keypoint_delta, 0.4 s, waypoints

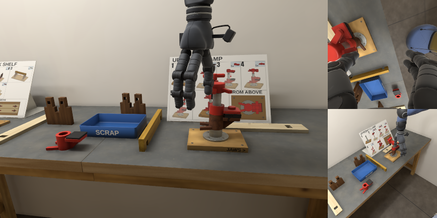R 84 121 535, 0 100 1, -54 0 -84, 125, tips 0 -76 177, 15 72 178, -15 72 178. Base. Camera 311, -1 29 96, 100 3 0

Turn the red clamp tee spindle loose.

R567501523522502472473499526t500501500i500500500m500499500 B500500499
